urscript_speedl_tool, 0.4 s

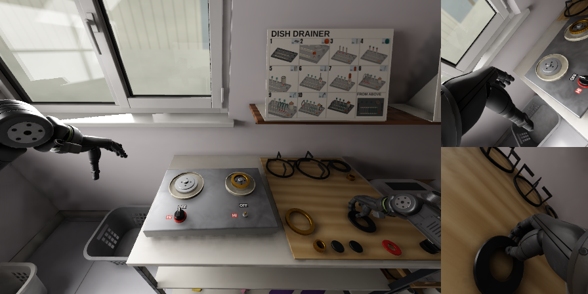R 568 576 359, 0 100 -1, -3 1 100, 12, tips 12 27 104, 21 51 105, 5 52 105, -8 34 50, -18 33 45. L -327 290 333, 0 100 0, -23 0 -97, 81, tips 13 10 103, 18 -89 104, 3 -90 105, -11 -90 102, -24 -88 86. Base. Camera 1376, 0 56 83, 100 0 0

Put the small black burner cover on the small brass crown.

speedl(in_tool([0.101, 0.035, -0.061, 0.00, 0.00, -0.02]), a=5) # right
rq_move(254) # right
set_thumb([0.000, 0.000, 0.000]) # right
set_index([0.000, 0.000, 0.000]) # right
set_middle([0.000, 0.000, 0.000]) # right
set_ring([0.000, 0.000, 0.000]) # right
set_little([-0.001, 0.003, -0.001]) # right
speedl(in_tool([0.000, 0.000, 0.000, 0.00, 0.00, 0.00]), a=5) # left
rq_move(0) # left
set_thumb([0.000, 0.000, 0.000]) # left
set_index([0.000, 0.000, 0.000]) # left
set_middle([0.000, 0.000, 0.000]) # left
set_ring([0.000, 0.000, 0.000]) # left
set_little([0.000, 0.000, 0.000]) # left
set_base([0.000, 0.000, 0.000])
